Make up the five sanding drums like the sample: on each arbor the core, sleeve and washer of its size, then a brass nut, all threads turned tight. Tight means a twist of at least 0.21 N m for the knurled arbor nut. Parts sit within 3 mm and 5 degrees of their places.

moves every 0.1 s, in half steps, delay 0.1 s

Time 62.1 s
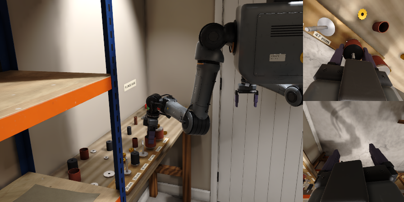C516 R637626641500600500599500486094e668587558 L496653593486599499489500599058e544602519

hold
L500500500500500500515
hold
hold
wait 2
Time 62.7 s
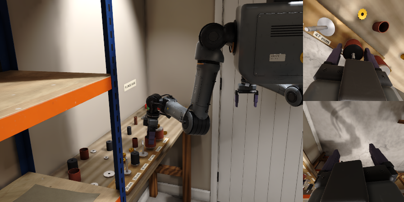C516 R637626641500600500599500486094e668587558 L496653593486599499489500599072e544602519

hold
L500486500
L498460501
L495436497500486500500
L496422493499460498500
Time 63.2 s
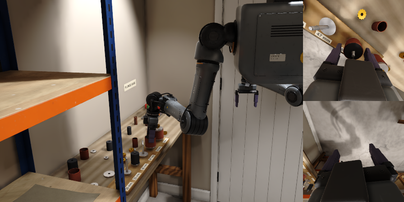C516 R637626641500600500599500486094e668587558 L496649593486599499489499599072e541601518

L486432481501442496500
L468460462501438496500
L452486437503432495500e491492476
L435502417503418495500e515502473
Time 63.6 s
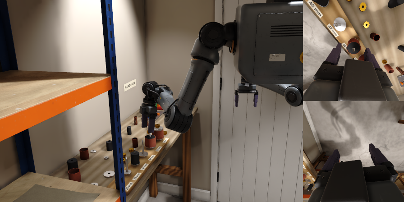C516 R637625641500600500599500486094e668587558 L492635588489599495453499588072e525595513

L428514407503408495500e523506479
L424518408505408496500e519506488
L423520410506408498500e525510501
L423524410504406501500e528514517
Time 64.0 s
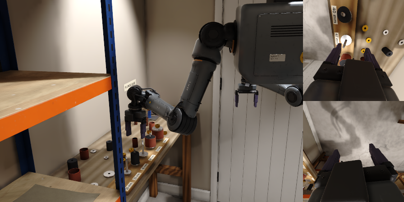C516 R637626641500600500599500486094e668587558 L477637569497600494408500540072e530596509

L424526408504406501500e512508519
L425524410504408501500
L427522416503412503500
L432522426503422503500e484498536
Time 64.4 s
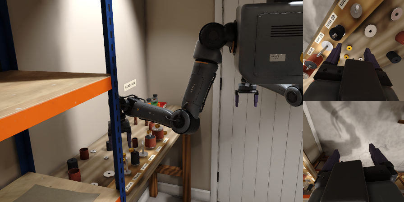C516 R637626641500600500599500486094e668587558 L458643546502600499408501461072e530597514

L450528446501444504500
L474536470501472502500
L488530489499492502500
hold
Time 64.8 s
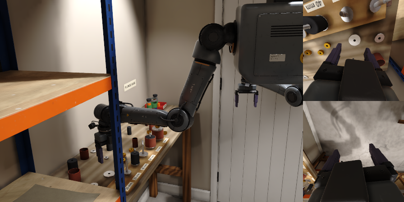C516 R637626641500600500599500486094e668587558 L449649536501600501427501431072e529598522

hold
L499500498500500500500
hold
hold
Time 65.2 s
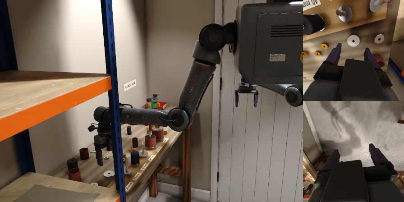C516 R637626641500600500599500486094e668587558 L449650535500600500428500431072e529598523

L501522502
L501544502
L501560502
L500564500
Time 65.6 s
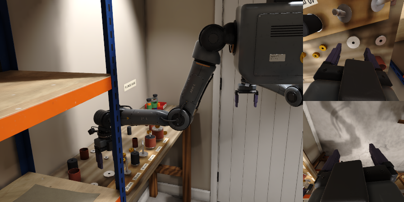C516 R637626641500600500599500486094e668587558 L449655535500600501428501431072e530598528

L501552502
L501534502
L500516500
hold
